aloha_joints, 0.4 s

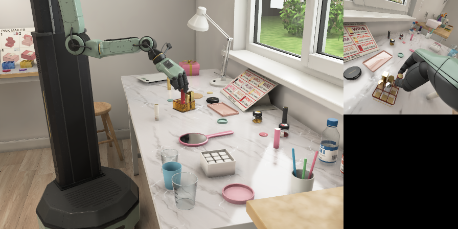R joints -44 -3 98 -15 -56 56, 462 350 111, 0 36 -93, 100 -1 -1, 4, tips 20 40 148, 21 73 150, 9 54 76, -14 51 67. Torso joints 779. Base. Camera 1695 -602 553, -76 55 -34, 59 80 -3
[-0.770, -0.050, 1.714, -0.262, -0.983, 0.974, 0.04, 0.020, 0.040, 0.148, 0.021, 0.073, 0.150, 0.009, 0.054, 0.076, -0.014, 0.051, 0.067, 0.779, 0.000, 0.000, 0.000]

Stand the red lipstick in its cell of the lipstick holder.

[-0.768, -0.050, 1.699, -0.264, -0.968, 0.977, 0.00, 0.021, 0.058, 0.142, 0.024, 0.057, 0.144, 0.009, 0.054, 0.076, -0.014, 0.051, 0.067, 0.779, 0.000, 0.000, 0.000]
